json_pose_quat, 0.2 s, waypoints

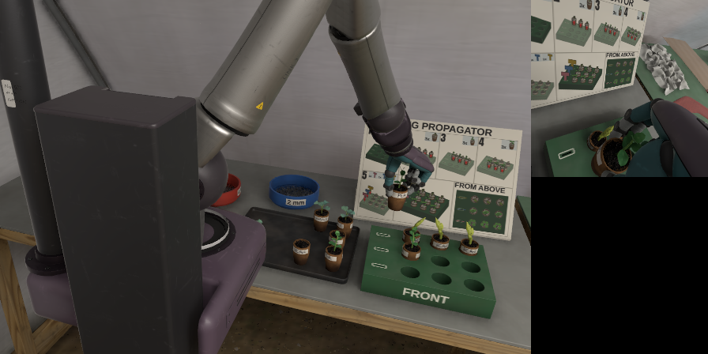R 456 -320 207, 9 9 -99, 65 -76 -1, 33, tips 15 21 124, 25 68 126, 6 69 125, -10 43 56, -22 42 51. Base. Camera -483 -274 662, 86 25 -44, 29 -96 3
{"arm": {"position": [0.456, -0.320, 0.207], "rotation": [0.025, -0.936, -0.348, -0.057], "gripper": 0.033, "thumb": [0.015, 0.021, 0.124], "index": [0.025, 0.068, 0.126], "middle": [0.006, 0.069, 0.125], "ring": [-0.010, 0.043, 0.056], "little": [-0.022, 0.042, 0.051]}, "base": [0.000, 0.000, 0.000]}

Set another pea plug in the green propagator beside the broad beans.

{"arm": {"position": [0.444, -0.404, 0.190], "rotation": [0.022, -0.935, -0.349, -0.057], "gripper": 0.018, "thumb": [0.016, 0.036, 0.121], "index": [0.023, 0.059, 0.123], "middle": [0.006, 0.063, 0.123], "ring": [-0.011, 0.042, 0.056], "little": [-0.021, 0.042, 0.051]}}
